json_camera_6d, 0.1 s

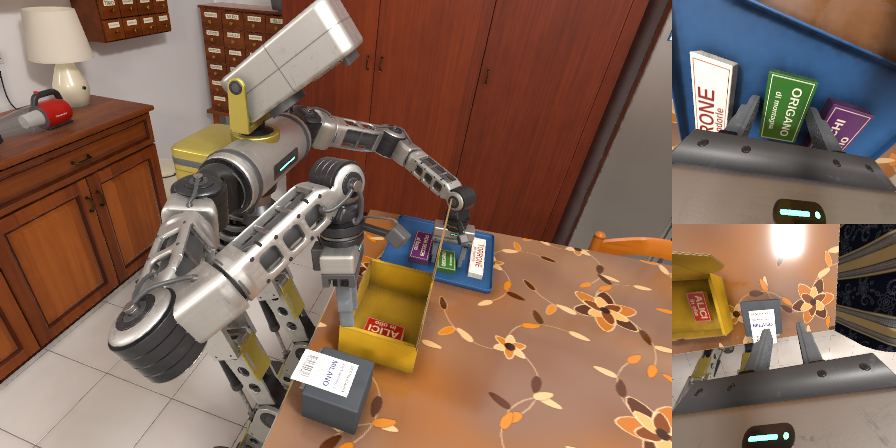R 20 134 635, 9 93 36, -16 37 -91, 34. L 330 107 1216, -4 84 54, -97 -16 18, 66. Base. Camera 751, 4 -84 -54
{"right": {"position": [0.020, 0.134, 0.635], "rotation": [0.982, -0.023, -0.187, -0.165, 0.375, -0.912], "gripper": 0.034}, "left": {"position": [0.330, 0.107, 1.216], "rotation": [-0.239, 0.517, -0.822, -0.970, -0.165, 0.179], "gripper": 0.066}, "base": [0.000, 0.000, 0.000]}

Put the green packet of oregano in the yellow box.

{"right": {"position": [0.020, 0.134, 0.635], "rotation": [0.982, -0.023, -0.187, -0.165, 0.375, -0.912], "gripper": 0.034}, "left": {"position": [0.330, 0.107, 1.216], "rotation": [-0.239, 0.517, -0.822, -0.970, -0.164, 0.179], "gripper": 0.062}, "base": [0.000, 0.000, 0.000]}
